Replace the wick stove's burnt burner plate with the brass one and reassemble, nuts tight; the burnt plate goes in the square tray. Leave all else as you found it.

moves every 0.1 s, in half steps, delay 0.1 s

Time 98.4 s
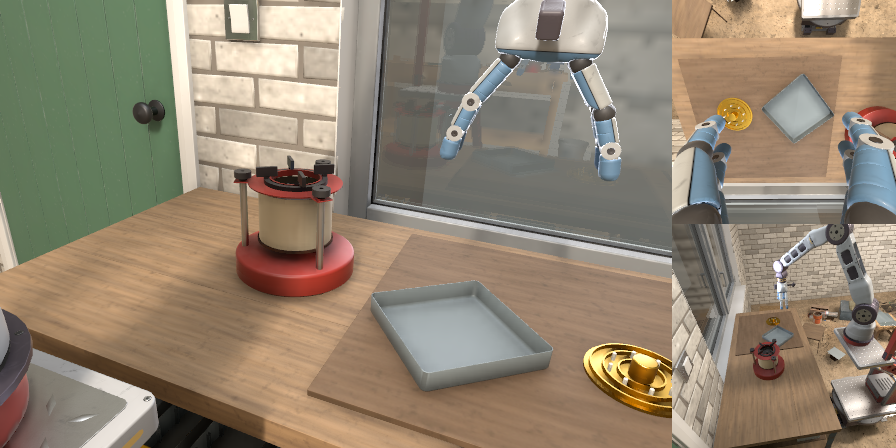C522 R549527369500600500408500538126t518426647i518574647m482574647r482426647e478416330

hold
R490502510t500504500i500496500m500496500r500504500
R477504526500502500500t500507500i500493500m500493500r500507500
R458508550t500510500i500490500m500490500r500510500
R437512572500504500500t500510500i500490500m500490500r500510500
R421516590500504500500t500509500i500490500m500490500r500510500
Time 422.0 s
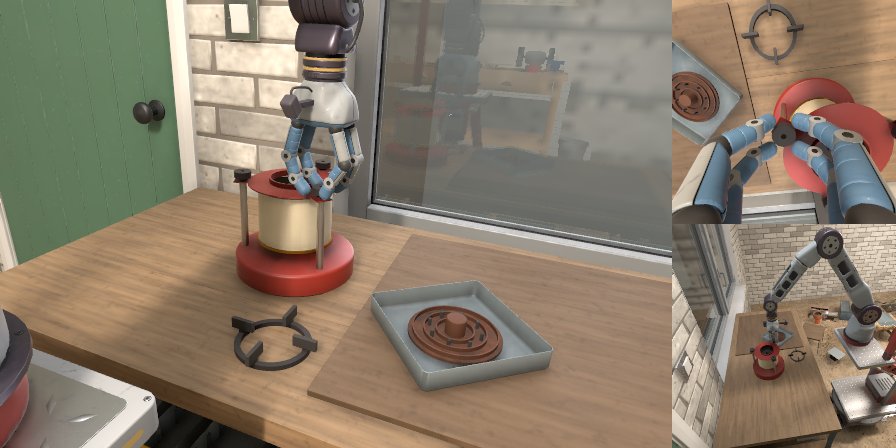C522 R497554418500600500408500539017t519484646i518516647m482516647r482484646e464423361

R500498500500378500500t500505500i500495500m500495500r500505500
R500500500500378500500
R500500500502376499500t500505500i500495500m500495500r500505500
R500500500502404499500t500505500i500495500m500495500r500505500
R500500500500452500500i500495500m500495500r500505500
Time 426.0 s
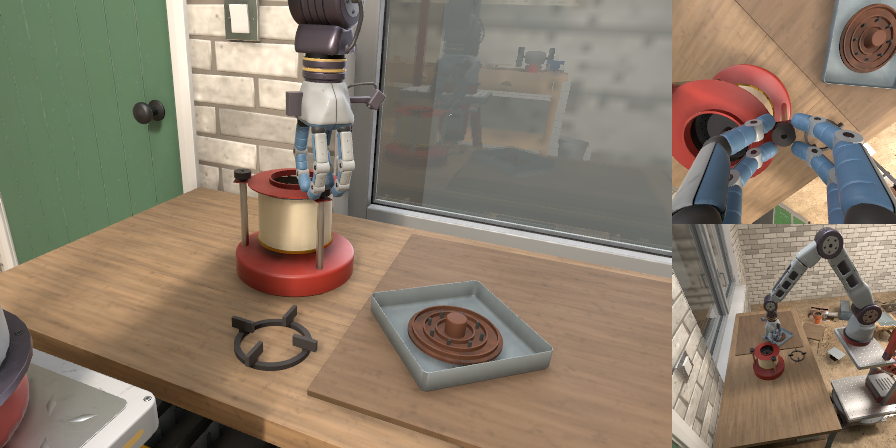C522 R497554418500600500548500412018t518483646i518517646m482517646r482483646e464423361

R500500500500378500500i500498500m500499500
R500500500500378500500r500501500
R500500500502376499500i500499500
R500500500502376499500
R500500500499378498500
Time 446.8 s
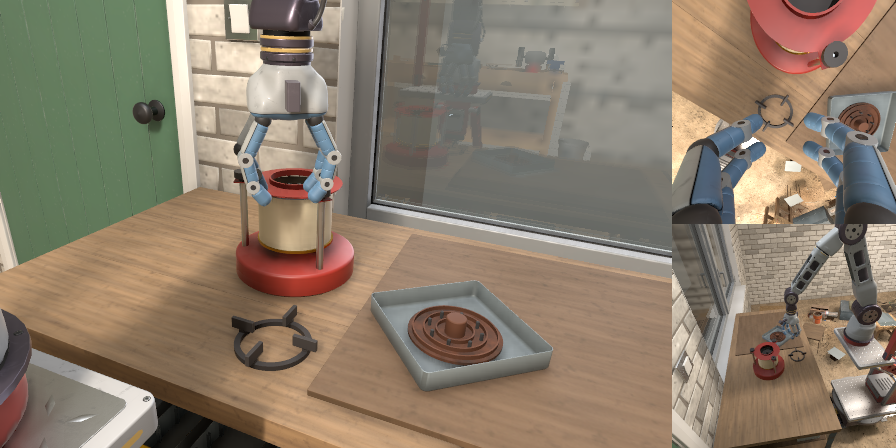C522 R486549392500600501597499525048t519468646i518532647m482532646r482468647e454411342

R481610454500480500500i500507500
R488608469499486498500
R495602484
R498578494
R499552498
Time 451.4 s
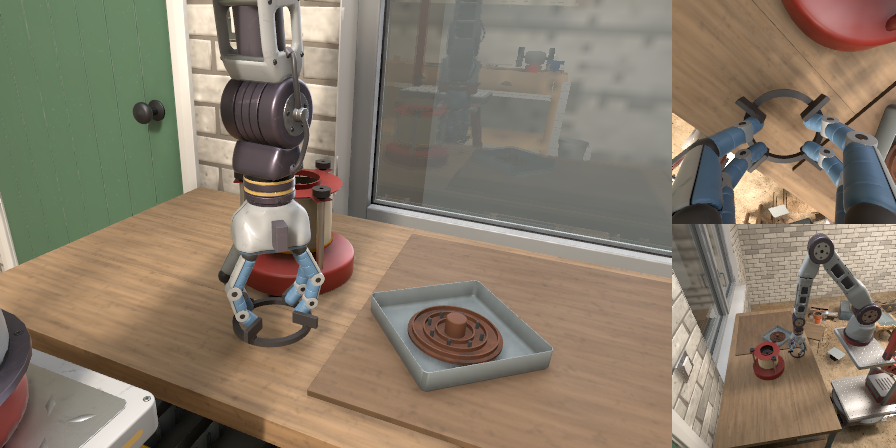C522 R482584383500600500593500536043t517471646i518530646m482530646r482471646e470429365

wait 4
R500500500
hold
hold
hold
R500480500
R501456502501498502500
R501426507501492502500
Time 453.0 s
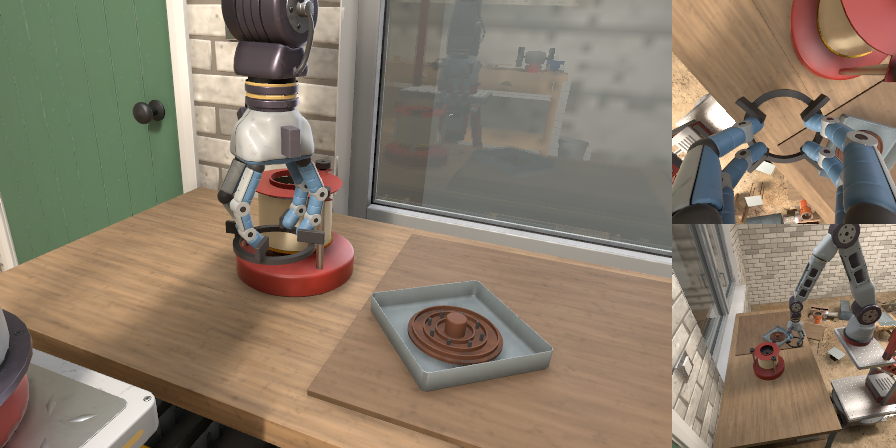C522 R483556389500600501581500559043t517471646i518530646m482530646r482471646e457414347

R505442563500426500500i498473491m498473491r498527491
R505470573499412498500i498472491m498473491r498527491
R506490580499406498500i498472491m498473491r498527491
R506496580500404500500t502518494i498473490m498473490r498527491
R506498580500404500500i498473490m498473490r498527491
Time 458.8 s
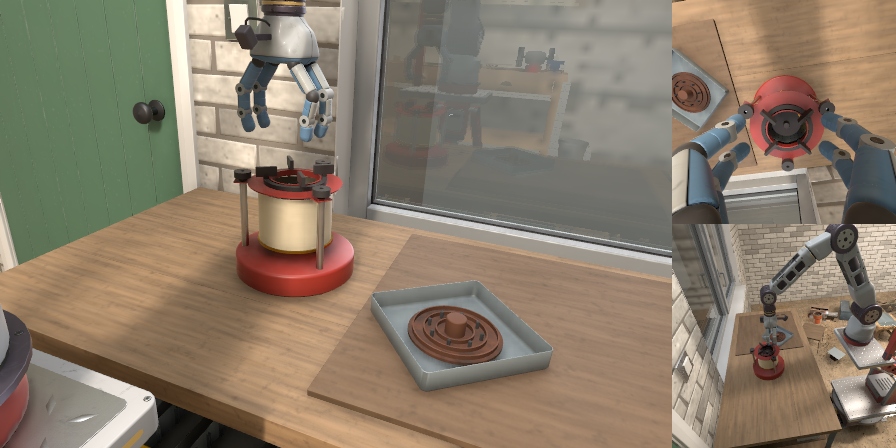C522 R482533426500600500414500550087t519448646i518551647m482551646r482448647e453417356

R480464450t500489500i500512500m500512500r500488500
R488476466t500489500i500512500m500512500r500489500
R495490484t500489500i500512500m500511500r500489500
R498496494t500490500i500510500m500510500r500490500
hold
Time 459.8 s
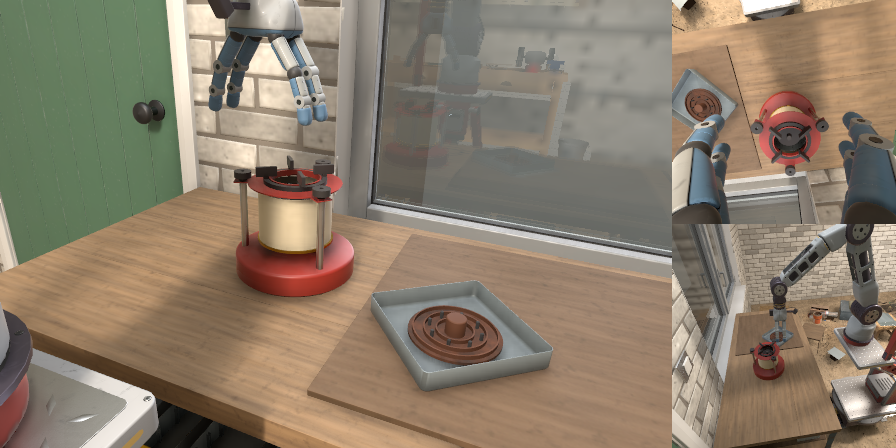C522 R477526416500600500414500550126t519426646i518574647m482574647r482425647e447410343

hold
hold
hold
hold
hold
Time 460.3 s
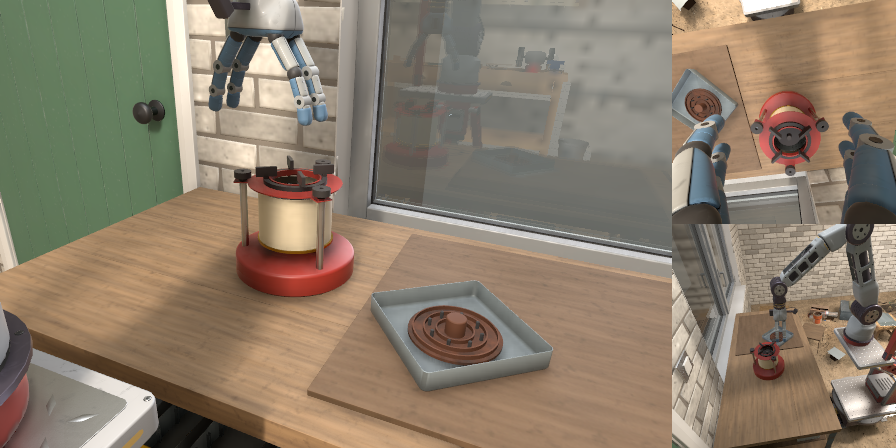C522 R477526416500600500414500550126t519426646i518574647m482574647r482425647e447410343

done
